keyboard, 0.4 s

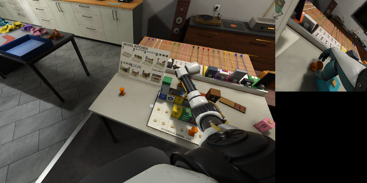R 349 632 635, 0 100 0, 37 0 93, 41, tips 15 19 124, 24 75 125, 6 75 125, -10 41 66, -22 39 59. Base. Head -24 50. Camera 695, 0 77 64, 100 0 0

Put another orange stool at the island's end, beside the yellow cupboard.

> f2 x7 thumb 0 5 0 index 1 -3 0 middle 0 -4 0
